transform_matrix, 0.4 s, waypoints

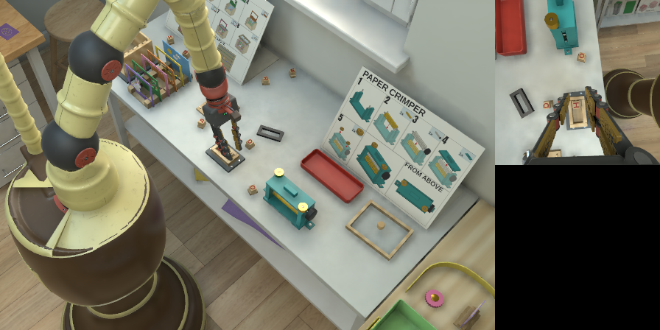R 466 -7 841, 4 -29 -96, -100 -10 -1, 34. Camera -84 -877 2254, 32 46 -83, 82 -57 0
matrix: 0.090 -0.995 0.036 0.466 -0.952 -0.097 -0.290 -0.007 0.293 -0.008 -0.956 0.841; gripper: 0.034

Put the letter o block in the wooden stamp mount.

matrix: -0.138 -0.990 -0.038 0.463 -0.946 0.143 -0.290 -0.099 0.292 -0.004 -0.956 0.830
